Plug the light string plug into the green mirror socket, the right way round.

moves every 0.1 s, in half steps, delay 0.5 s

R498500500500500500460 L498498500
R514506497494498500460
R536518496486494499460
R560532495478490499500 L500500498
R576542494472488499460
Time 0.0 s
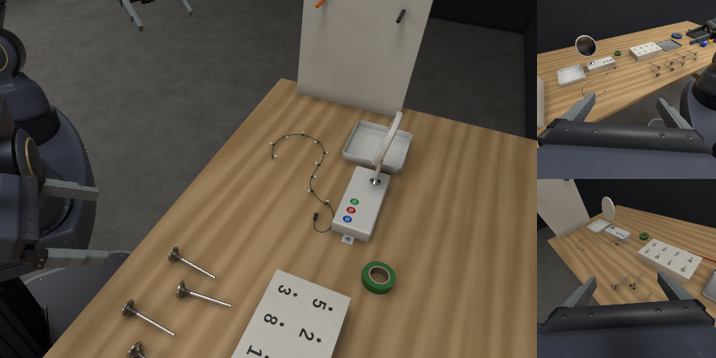C544 R440614345578553533536504407110e394525378 L443596478550552431417506445110e348531494

R588546494470488498460
R590548495470486496464
R592548499472484493500
R594548503474484491500
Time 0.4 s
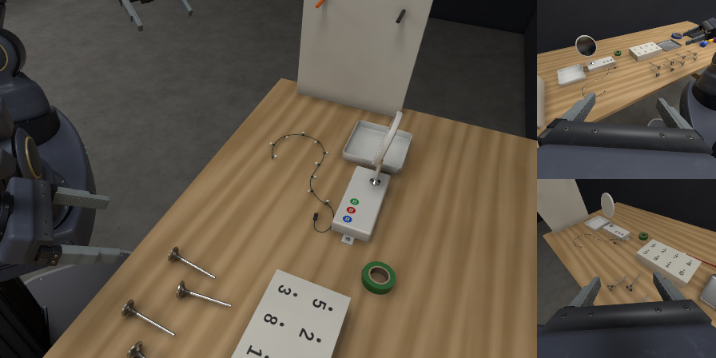C544 R445616344577555532539498408087e393525377 L443596478550552431417506445110e348531494

R592546507478484491500
R593548515478484493500
R591548521480484495500
R590546529480486495500
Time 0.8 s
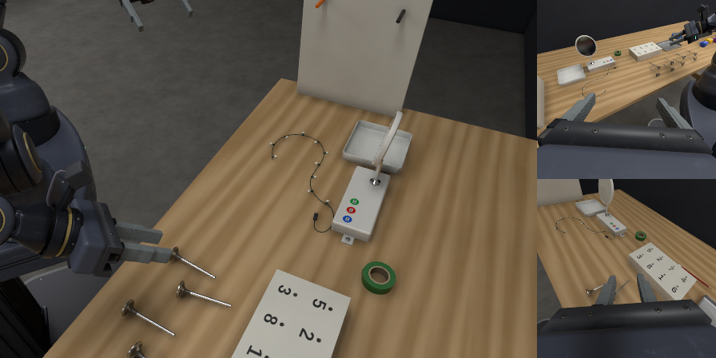C544 R461625343576559528547481414037e393525364 L443596478550552431417506445110e348531494

R586546540480484501500
R581546548478484509500e564542461
R575544556479484517500
R567542565479484521500
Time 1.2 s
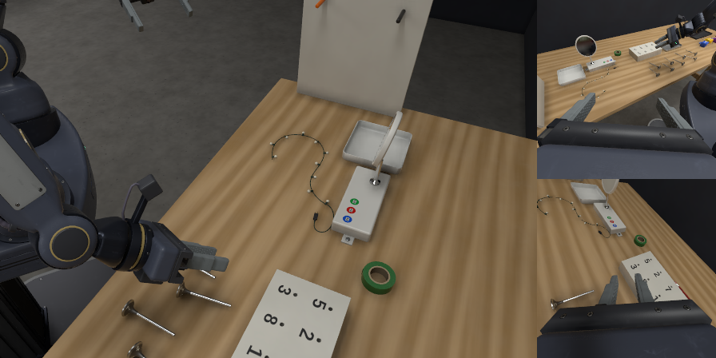C544 R483636346575560527556463426030e404530344 L443596478550552431417506445110e348531494

R560538569479484525500
R552532569481484525500
R543526560483486527500
R533524558483486529500
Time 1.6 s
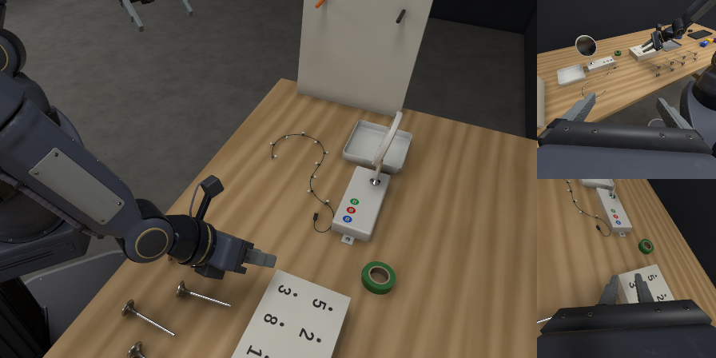C544 R501646354570566527566456439030e418539333 L443596478550552431417506445110e348531494

R527522559484488531500
R525520561484488533500
R525520561484488533500
R525520563486486533500
